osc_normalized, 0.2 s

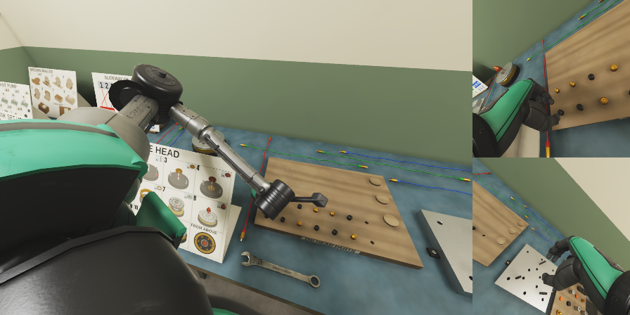R 601 -301 307, 1 0 -100, 87 50 1, 31, tips 15 23 124, 24 70 125, 6 70 125, -10 40 66, -21 39 60. L 362 204 68, 1 -1 -100, -75 -66 0, 13, tips 15 -27 124, 15 -66 125, 6 -44 74, -10 -40 66, -22 -39 60. Base. Head 43 40. Camera 72 58 557, 54 52 -66, 69 -73 -2

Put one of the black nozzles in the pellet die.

[0.000, 0.000, 0.000, 0.000, 0.000, 0.000, 0.35, 0.000, 0.000, 0.000, 0.000, 0.000, 0.000, 0.000, 0.000, 0.000, 0.000, 0.000, 0.000, 0.000, 0.000, 0.000, -0.011, -0.007, -0.042, 0.001, 0.002, -0.007, 0.74, 0.000, 0.000, 0.000, 0.000, 0.000, 0.000, 0.000, 0.000, 0.000, 0.000, 0.000, 0.000, 0.000, 0.000, 0.000, 0.000, 0.000, 0.000, 0.000, 0.000]
